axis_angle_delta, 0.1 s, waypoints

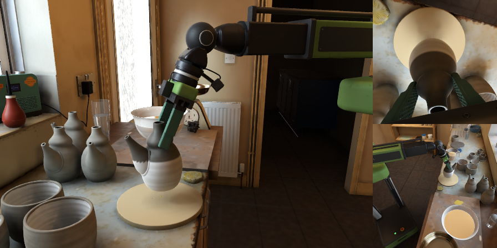R 288 729 178, 12 38 -92, -95 31 0, 62. Camera -271 1058 388, 78 -57 -26, -59 -81 0

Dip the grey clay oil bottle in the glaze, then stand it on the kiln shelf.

position: 0.0 0.0 -3.2; rotation: 0.82 -0.49 -0.30 1.2; gripper: 5.3
